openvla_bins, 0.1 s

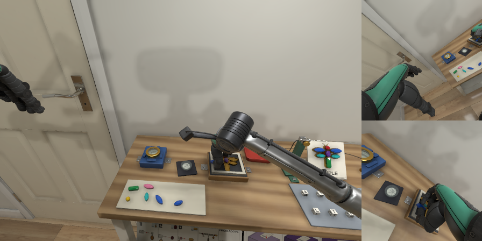R 111 134 526, 2 86 52, 11 -52 85, 2, tips 18 34 106, 18 58 108, 7 44 67, -10 41 60, -21 40 54. L -277 6 260, 1 85 52, -7 52 -85, 96, tips 15 12 123, 21 -106 124, 4 -106 125, -13 -107 122, -28 -104 102. Base. Camera 434, -1 -85 -52

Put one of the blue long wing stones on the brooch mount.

132 126 134 128 126 127 0 128 129 128 129 127 127 128 128 127 128 129 127 128 129 127 128 128 128 128 128 128 255 128 128 128 128 128 128 128 128 128 128 128 128 128 128 128 128 128 128
